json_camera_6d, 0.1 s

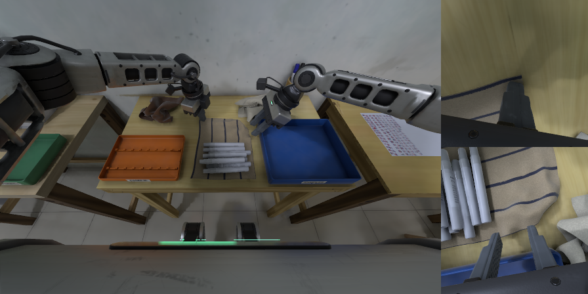R 120 -68 513, -47 49 73, 1 -83 56, 36. L -72 -117 591, 11 48 87, 42 -81 40, 0. Base. Head 0 56. Camera 439, 0 -56 -83
{"right": {"position": [0.120, -0.068, 0.513], "rotation": [-0.882, -0.271, -0.385, 0.010, -0.829, 0.560], "gripper": 0.036}, "left": {"position": [-0.072, -0.117, 0.591], "rotation": [-0.899, -0.323, 0.297, 0.424, -0.815, 0.396], "gripper": 0.000}, "base": [0.000, 0.000, 0.000], "head": [-0.001, 0.980]}

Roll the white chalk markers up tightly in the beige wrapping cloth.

{"right": {"position": [0.120, -0.068, 0.514], "rotation": [-0.882, -0.271, -0.385, 0.010, -0.828, 0.560], "gripper": 0.036}, "left": {"position": [-0.081, -0.116, 0.593], "rotation": [-0.899, -0.323, 0.296, 0.424, -0.813, 0.399], "gripper": 0.000}, "base": [0.000, 0.000, 0.000], "head": [-0.003, 0.978]}
